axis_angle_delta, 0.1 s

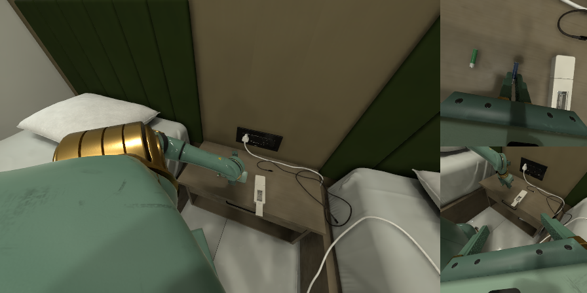R 453 -73 289, 13 85 -52, 97 1 26, 110. L 483 428 48, 29 30 -91, 72 -69 0, 9. Camera 240 75 680, 29 66 -69, 91 -41 0

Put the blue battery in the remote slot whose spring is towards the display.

right position: 0.0 0.0 0.0
left position: 1.3 -4.3 1.4; rotation: -0.70 0.56 0.43 4.6; gripper: 0.0
